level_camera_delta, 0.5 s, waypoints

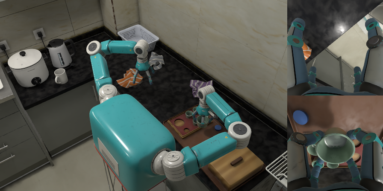R 259 1148 978, 0 100 0, -97 0 25, 60, tips 0 -36 123, 37 0 123, 0 37 123, -37 0 123. L -69 1017 1233, 0 100 1, 59 1 -81, 126, tips 0 73 123, 73 0 123, 0 -73 123, -73 0 123. Base. Camera 1259, -5 69 72, 100 7 0

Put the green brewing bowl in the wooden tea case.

R378512566501500500485t500517495i476500492m500476493r525500492 L500500500
